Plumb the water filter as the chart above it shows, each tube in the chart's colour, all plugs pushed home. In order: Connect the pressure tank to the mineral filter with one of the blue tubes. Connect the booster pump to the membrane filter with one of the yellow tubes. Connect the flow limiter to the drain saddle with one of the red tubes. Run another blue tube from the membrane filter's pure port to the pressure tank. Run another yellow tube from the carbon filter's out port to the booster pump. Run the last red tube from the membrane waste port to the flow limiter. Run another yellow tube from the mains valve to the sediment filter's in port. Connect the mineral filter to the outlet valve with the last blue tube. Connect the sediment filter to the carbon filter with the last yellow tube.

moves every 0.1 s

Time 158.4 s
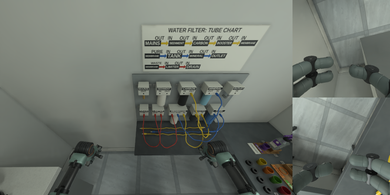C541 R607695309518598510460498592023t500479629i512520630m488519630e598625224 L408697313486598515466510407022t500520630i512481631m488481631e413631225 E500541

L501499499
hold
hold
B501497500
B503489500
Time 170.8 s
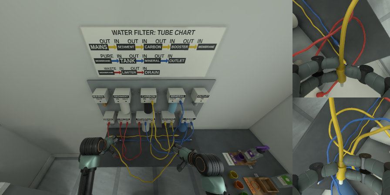C541 R546658305478585548438450560006t500488630i512510630m488512631e556629200 L446661318505591541435534432006t500513630i512490630m488489631e446634219 E500541

hold
R500500499
L499500500
R499500499
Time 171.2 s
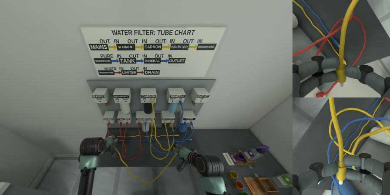C541 R546658305478585548438450560006t500488630i512510630m488512631e556629200 L446661318504591541436534432006t500513630i512490630m488489631e445634219 E500541

hold
R500500499
L500499499
hold
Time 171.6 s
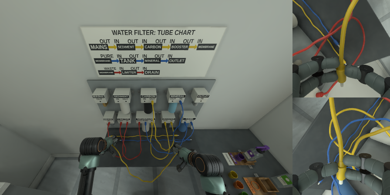C541 R546658305478585548438450560006t500488630i512510630m488512631e556629200 L446661318504591541436534432006t500513630i512490630m488489631e445635219 E500541

B499502500
B494509500
B487521500
B479534499
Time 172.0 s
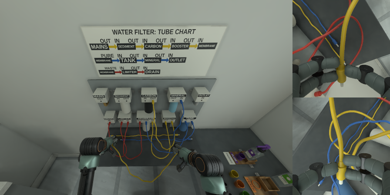C542 R545659304477585547438450561006t500488630i512510630m488512631e553629198 L444661317504591541435534431006t500513630i512490630m488489631e442634217 E500541

L493499495 B473543499
B469549500
B468551500
B469550499
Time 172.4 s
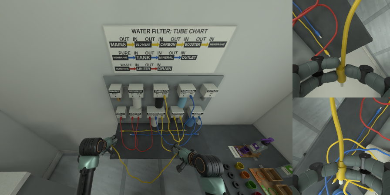C541 R546658304478585548438450560006t500488630i512510630m488512631e556629200 L445661318505591542436534432006t500513630i512490630m488489631e445635219 E500541

B474543499
B478534500
B485523500
B493511500
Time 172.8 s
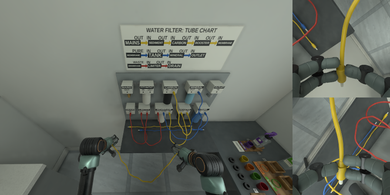C541 R547658305478585548438450560006t500488630i512510630m488512631e558629201 L446661318505591542436535432006t500513630i512490630m488489631e447635220 E500541

hold
hold
hold
hold
